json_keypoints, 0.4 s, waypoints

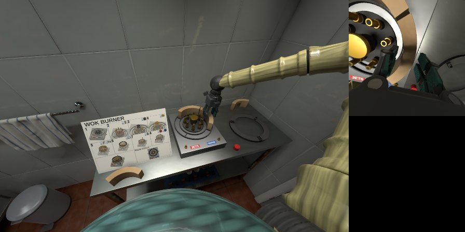R 679 -345 135, 0 0 -100, 9 -100 0, 51. Base. Camera 132 -14 680, 71 -11 -69, -16 -99 0
{"arm": {"points": [678.2, -345.1, 255.5, 675.3, -309.5, 135.5, 682.0, -380.5, 135.4]}, "base": [0.0, 0.0, 0.000]}

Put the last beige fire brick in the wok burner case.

{"arm": {"points": [652.9, -294.5, 314.3, 647.9, -259.4, 194.3, 659.2, -329.8, 194.4]}}
